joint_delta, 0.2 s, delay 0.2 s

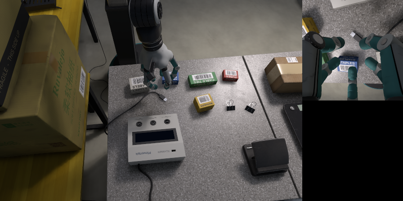R joints 94 41 89 16 40 140, 61 -640 114, 17 -18 -97, -39 89 -24, 50, tips 0 -35 146, 30 -10 146, 19 26 146, -19 26 146, -30 -10 146. Torso joints 756. Camera 0 -1020 683, 3 47 -88, 100 -9 -1

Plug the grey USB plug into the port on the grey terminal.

R495522500544460416485t500509498i489503497m493491497r507492497l511503497
